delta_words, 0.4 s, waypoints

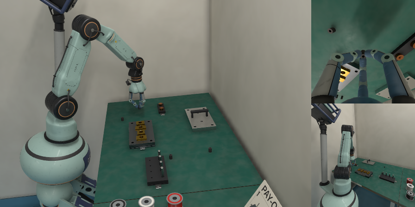R -148 740 1573, -1 100 0, 98 1 19, 9, tips 0 -13 146, 11 6 146, -10 6 146. Base. Camera 817, -3 42 91, 100 7 0

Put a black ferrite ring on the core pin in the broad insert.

R right 7 up 11 near 93 tipnear 1 close 9t500508496i490494494m511495494 B500500500
